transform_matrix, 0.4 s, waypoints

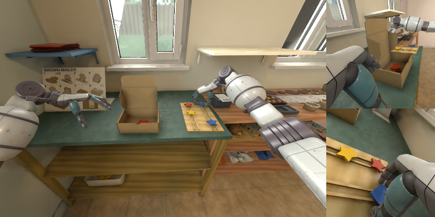R 974 -326 28, 4 0 -100, 38 93 1, 63, tips 21 16 153, 30 99 154, 5 100 154. L 753 311 103, -17 -52 -84, -64 70 -31, 116, tips 21 10 153, 30 -126 155, 6 -126 154. Base. Head -3 33. Camera 268 -5 445, 84 -5 -54, -5 -100 0
right matrix: -0.924 0.380 0.038 0.974 0.380 0.925 -0.002 -0.326 -0.036 0.013 -0.999 0.028; gripper: 0.063; thumb: 0.021 0.016 0.153; index: 0.030 0.099 0.154; middle: 0.005 0.100 0.154
left matrix: -0.747 -0.644 -0.167 0.753 -0.486 0.700 -0.523 0.311 0.453 -0.309 -0.836 0.103; gripper: 0.116; thumb: 0.021 0.010 0.153; index: 0.030 -0.126 0.155; middle: 0.006 -0.126 0.154
base: 0.000 0.000 0.000
head: -0.053 0.567

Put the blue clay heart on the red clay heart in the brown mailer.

right matrix: -0.925 0.379 0.037 0.974 0.379 0.925 0.002 -0.326 -0.033 0.016 -0.999 0.029; gripper: 0.055; thumb: 0.021 0.021 0.153; index: 0.030 0.094 0.154; middle: 0.005 0.095 0.154
left matrix: -0.746 -0.644 -0.167 0.754 -0.487 0.700 -0.523 0.311 0.454 -0.309 -0.836 0.103; thumb: 0.021 0.010 0.152; middle: 0.006 -0.127 0.154
head: -0.052 0.570
